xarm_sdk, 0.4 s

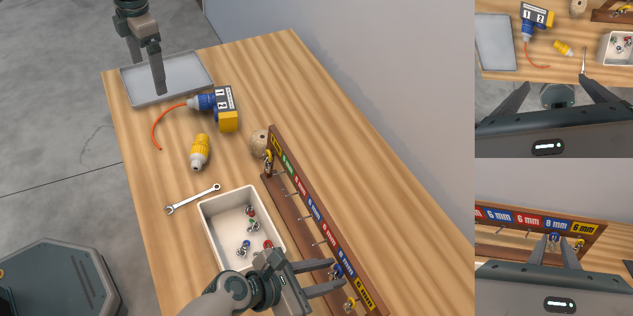R 731 -617 160, 87 -18 -45, -20 -98 0, 35. L 624 -29 319, 0 0 -100, 0 -100 0, 128. Camera 417 -736 900, 34 51 -79, 84 -55 0
right.set_servo_cartesian([731.4, -616.6, 160.4, 179.6, -63.0, -11.2])
right.set_gripper_position(230)
left.set_servo_cartesian([624.4, -28.5, 318.9, -179.9, 0.1, 0.1])
left.set_gripper_position(850)

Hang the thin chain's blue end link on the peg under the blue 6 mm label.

right.set_servo_cartesian([723.4, -614.9, 161.8, 183.6, -62.5, -17.2])
right.set_gripper_position(286)
left.set_servo_cartesian([624.2, -28.6, 319.0, -180.0, 0.1, 0.1])
